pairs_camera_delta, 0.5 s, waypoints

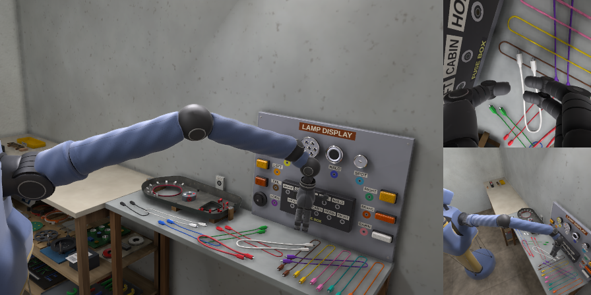R 325 315 1614, -4 91 41, -26 39 -88, 23, tips 0 -23 158, 15 22 160, -15 22 160. Base. Camera 832, 4 -96 -28

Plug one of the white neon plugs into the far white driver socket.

position x=+40 y=+57 z=+1 rotation rx=+0.9 ry=-5.8 rz=-3.6 grip=+1 thumb thumb_x=+0 thumb_y=+0 thumb_z=+0 index index_x=+0 index_y=+0 index_z=+0 middle middle_x=+0 middle_y=+0 middle_z=+0 | base forward=+0 left=+0 turn_left=+0.0
